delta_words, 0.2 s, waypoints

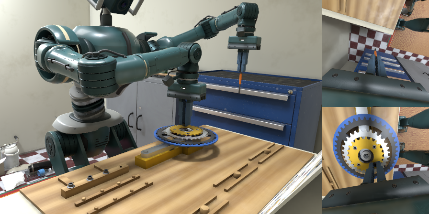R 83 237 820, 0 100 0, -85 0 53, 9. L 312 88 1051, 0 100 0, -76 0 65, 4. Base. Camera 321, 1 23 97, 100 -4 0

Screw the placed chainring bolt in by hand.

R right 0 tipaway 0 close 2 L right 1 close 4 B500500500
